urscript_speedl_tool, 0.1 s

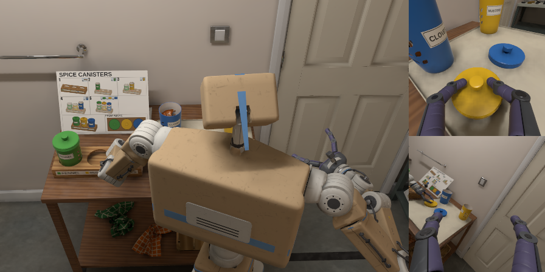R 392 1083 1072, -46 7 89, 79 -43 44, 126, tips 0 -74 146, 0 74 147. L -139 1415 1361, 64 53 56, 66 0 -75, 37, tips 0 27 146, 0 -27 147. Base. Camera 1457, 1 70 72, 100 -1 0

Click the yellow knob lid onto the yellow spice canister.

speedl(in_tool([0.001, -0.001, -0.003, 0.00, 0.00, 0.00]), a=5) # right
rq_move(0) # right
set_thumb([0.000, 0.000, 0.000]) # right
set_index([0.000, 0.000, 0.000]) # right
speedl(in_tool([0.000, 0.000, 0.000, 0.00, 0.00, 0.00]), a=5) # left
rq_move(197) # left
set_thumb([0.000, -0.045, 0.000]) # left
set_index([0.000, 0.030, 0.000]) # left
set_base([0.000, 0.000, 0.00])
